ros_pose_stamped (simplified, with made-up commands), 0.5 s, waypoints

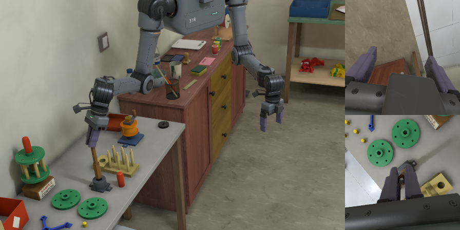R 209 -705 224, 0 -42 -91, -100 0 0, 15. L 459 61 97, 0 0 -100, 0 -100 0, 94. Base. Camera 1514 -1219 1092, -71 50 -49, 60 79 -7
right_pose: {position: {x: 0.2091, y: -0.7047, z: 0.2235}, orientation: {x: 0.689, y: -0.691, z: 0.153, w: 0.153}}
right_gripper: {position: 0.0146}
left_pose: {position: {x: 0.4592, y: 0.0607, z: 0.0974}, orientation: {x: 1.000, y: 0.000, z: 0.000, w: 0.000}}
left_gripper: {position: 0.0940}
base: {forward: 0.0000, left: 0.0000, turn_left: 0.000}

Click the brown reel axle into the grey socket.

right_pose: {position: {x: 0.2091, y: -0.7047, z: 0.1985}, orientation: {x: 0.688, y: -0.693, z: 0.152, w: 0.154}}
right_gripper: {position: 0.0001}
left_pose: {position: {x: 0.4593, y: 0.0612, z: 0.0985}, orientation: {x: 1.000, y: 0.000, z: 0.000, w: 0.000}}
base: {forward: -0.0001, left: -0.0001, turn_left: 0.000}
